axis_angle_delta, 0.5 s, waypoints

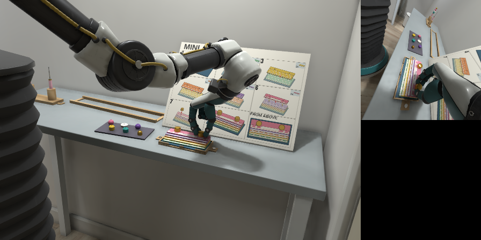R 514 -313 43, 0 0 -100, 4 100 0, 14, tips 15 31 124, 24 59 125, 6 61 125, -10 40 66, -22 39 59. Base. Camera -175 -749 390, 75 56 -36, 61 -79 4

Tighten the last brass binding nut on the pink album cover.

position: 0.0 0.1 -0.1; rotation: 0.00 0.00 -1.00 49.1; gripper: 0.0; thumb: 0.1 1.1 -0.3; index: -0.1 -0.4 -0.2; middle: -0.1 -0.7 -0.3; ring: 0.0 0.0 -0.6; little: 0.1 0.1 -0.5
base: 0.0 0.0 0.0
